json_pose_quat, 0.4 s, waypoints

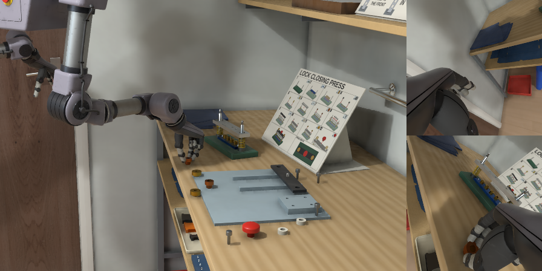R 396 -254 26, 3 -1 -100, 100 -8 3, 17, tips 15 31 124, 22 64 126, 5 63 125, -11 40 62, -27 38 56. L 320 340 175, 0 0 -100, -100 0 0, 96, tips 15 12 123, 26 -105 124, 5 -106 125, -16 -106 122, -40 -102 103. Base. Camera -966 -1361 589, 76 59 -27, 61 -79 1
{"right": {"position": [0.396, -0.254, 0.026], "rotation": [0.012, 0.735, 0.677, 0.007], "gripper": 0.017, "thumb": [0.015, 0.031, 0.124], "index": [0.022, 0.064, 0.126], "middle": [0.005, 0.063, 0.125], "ring": [-0.011, 0.040, 0.062], "little": [-0.027, 0.038, 0.056]}, "left": {"position": [0.320, 0.340, 0.175], "rotation": [0.001, -0.707, 0.707, 0.000], "gripper": 0.096, "thumb": [0.015, 0.012, 0.123], "index": [0.026, -0.105, 0.124], "middle": [0.005, -0.106, 0.125], "ring": [-0.016, -0.106, 0.122], "little": [-0.040, -0.102, 0.103]}, "base": [0.000, 0.000, 0.000]}

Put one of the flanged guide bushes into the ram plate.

{"right": {"position": [0.447, -0.240, 0.073], "gripper": 0.003, "thumb": [0.018, 0.056, 0.115], "index": [0.021, 0.051, 0.122], "middle": [0.005, 0.050, 0.119], "ring": [-0.011, 0.041, 0.058], "little": [-0.027, 0.038, 0.053]}}
